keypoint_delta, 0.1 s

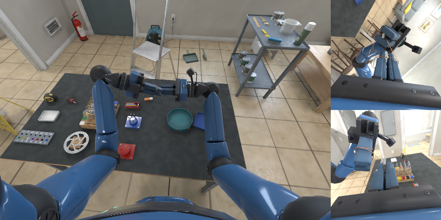R -28 468 456, -100 4 7, 7 0 100, 8. L -28 438 417, 94 35 -3, 33 -85 42, 7. Base. Camera 1642, 0 81 59, 100 0 0

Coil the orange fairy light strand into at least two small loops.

R500500500500500508499500492 L500500500502496502499504498 B500500500
